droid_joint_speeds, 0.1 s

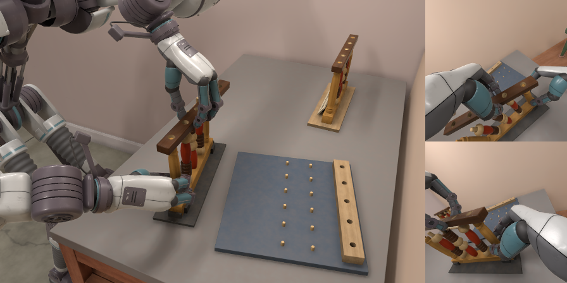R joints 82 74 -66 118 -74 21 -143, 655 -174 101, -10 86 -50, 99 10 -3, 16, tips 22 38 153, 30 75 155, 5 75 154. L joints 133 26 -92 119 64 -90 95, 648 -80 216, 0 -2 -100, -100 -2 0, 23, tips 22 -34 153, 34 -78 155, 9 -78 154. Torso joints 376. Base. Camera 1012 -674 627, -38 73 -57, 89 46 0

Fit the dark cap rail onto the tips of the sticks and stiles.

[0.01, 0.00, 0.00, 0.00, -0.02, 0.00, 0.02, 0.99, 0.000, 0.000, 0.000, 0.000, 0.000, 0.000, 0.000, 0.000, 0.000, 0.01, -0.01, 0.02, -0.02, 0.02, -0.01, -0.02, 0.93, 0.000, 0.000, 0.000, 0.000, 0.000, 0.000, 0.000, 0.000, 0.000, 0.000, 0.000, 0.000, 0.00]
